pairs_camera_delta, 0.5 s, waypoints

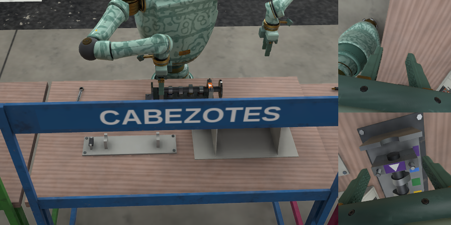R -34 -120 1853, -1 71 70, -4 -70 71, 91. L 434 -280 1955, -2 71 71, 7 71 -71, 41. Base. Camera 1359, 1 -71 -70

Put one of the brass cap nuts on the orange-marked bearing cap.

R: position x=-48 y=-14 z=-37 rotation rx=+0.6 ry=-17.5 rz=-17.8 grip=-40 | L: position x=+0 y=+0 z=+0 rotation rx=+0.1 ry=+0.4 rz=-0.5 | base forward=+0 left=+0 turn_left=+0.0
